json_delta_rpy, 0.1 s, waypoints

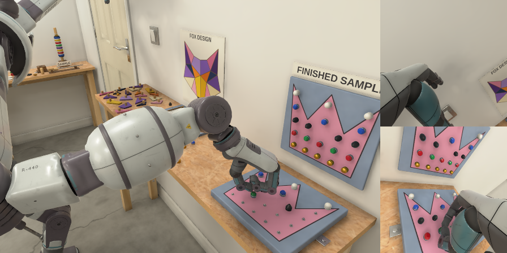R 625 -738 879, 1 2 -100, 78 -63 0, 0, tips 24 47 134, 28 66 136, 9 54 93. L 561 94 1345, 36 3 -93, -93 1 -36, 119, tips 22 14 152, 30 -130 154, 6 -130 154. Base. Camera 249 -1147 1346, 39 80 -46, 89 -45 -3

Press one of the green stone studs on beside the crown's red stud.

{"right": {"position": {"x": -0.3, "y": -0.3, "z": -5.0}, "rotation": {"roll": -0.5, "pitch": 0.2, "yaw": 0.0}, "thumb": {"thumb_x": 0.0, "thumb_y": 0.0, "thumb_z": -1.0}, "index": {"index_x": -0.1, "index_y": -0.9, "index_z": -0.2}, "middle": {"middle_x": 0.0, "middle_y": 0.0, "middle_z": 0.1}}, "left": {"position": {"x": -0.1, "y": 0.0, "z": 0.0}, "rotation": {"roll": 0.2, "pitch": 0.4, "yaw": 0.0}}, "base": {"forward": -0.3, "left": -0.1, "turn_left": 0.0}}
